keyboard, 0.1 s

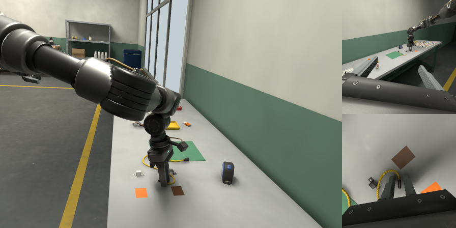R 20 454 708, 20 98 -6, -29 0 -96, 24. L -595 213 1169, 90 7 -42, -42 35 -84, 110. Camera 468, 3 29 96, 100 -9 0

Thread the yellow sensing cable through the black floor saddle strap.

R> a1 x24
